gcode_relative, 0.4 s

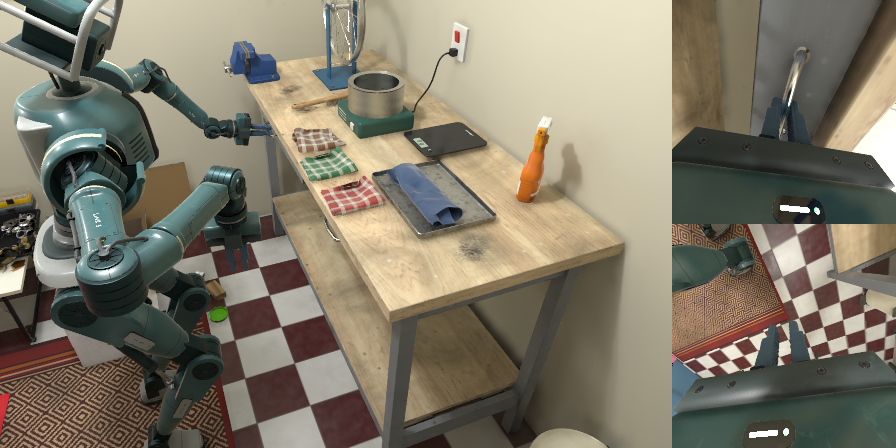R 284 -314 922, 0 0 -100, 98 -18 0, 16. L 548 562 777, 98 0 -22, 22 0 98, 11. Base. Camera 214 -1145 1647, 26 75 -61, 94 -34 -1

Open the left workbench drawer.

T2 G91 G1 X-2.0 Y0.2 Z0.0 A0.0 B0.0 C0.0 S0.2
